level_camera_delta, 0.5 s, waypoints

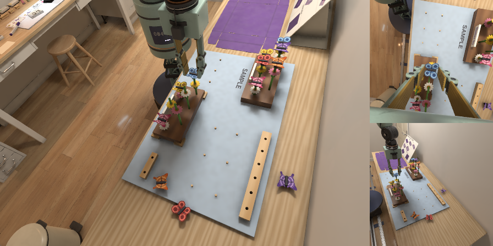R -52 529 572, 0 100 0, 92 0 -40, 46. Base. Camera 1531, -13 83 54, 99 15 0

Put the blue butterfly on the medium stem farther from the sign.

R500511500500500500497 B500500500
